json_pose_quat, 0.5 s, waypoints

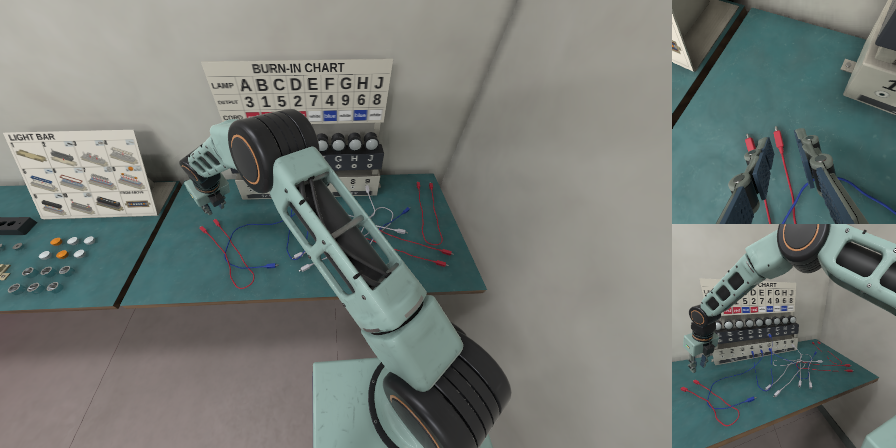R 608 498 99, 38 30 -88, 63 -78 0, 30. Camera -3 130 708, 64 -4 -77, -6 -100 0
{"arm": {"position": [0.608, 0.498, 0.099], "rotation": [0.082, -0.914, -0.321, -0.234], "gripper": 0.030}}

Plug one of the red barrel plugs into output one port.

{"arm": {"position": [0.605, 0.514, 0.059], "rotation": [0.087, -0.907, -0.335, -0.240]}}
